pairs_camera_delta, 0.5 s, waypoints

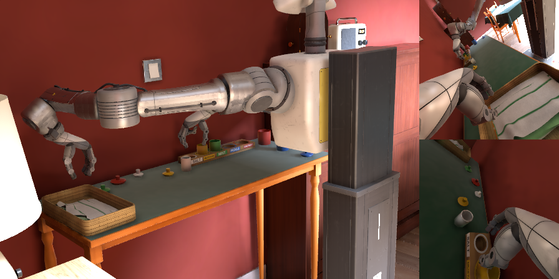R -60 15 2041, 2 90 43, -99 8 -11, 57, tips 13 14 134, 25 87 135, 7 87 136, -11 44 71. L -409 107 1588, 4 97 24, -75 19 -64, 31, tips 15 -27 134, 25 -75 135, 6 -75 135, -11 -76 132. Base. Camera 596, -4 -97 -24

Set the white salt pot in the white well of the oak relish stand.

R: position x=-35 y=+35 z=-77 rotation rx=-1.2 ry=+0.1 rz=-0.2 grip=+1 thumb thumb_x=+0 thumb_y=+0 thumb_z=+0 index index_x=+0 index_y=-1 index_z=+0 middle middle_x=+0 middle_y=+0 middle_z=-1 ring ring_x=+0 ring_y=+0 ring_z=-1 | L: position x=+0 y=+0 z=+0 grip=+1 thumb thumb_x=+0 thumb_y=+0 thumb_z=+0 index index_x=+0 index_y=+1 index_z=+0 middle middle_x=+0 middle_y=+1 middle_z=+0 ring ring_x=+0 ring_y=+1 ring_z=+0 | base forward=+0 left=+0 turn_left=+0.0
